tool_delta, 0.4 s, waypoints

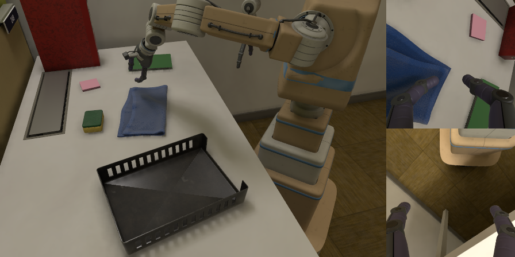R 239 599 1231, 0 100 0, -50 0 -87, 126, tips 0 -74 146, 0 74 147. L -234 566 1031, -46 83 32, -48 -54 69, 38, tips 0 27 146, 0 -27 146. Camera 672, 0 64 77, 100 0 0

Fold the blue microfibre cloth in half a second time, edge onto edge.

R500499500i500500500 L570416466537488535501t500500500i500500500
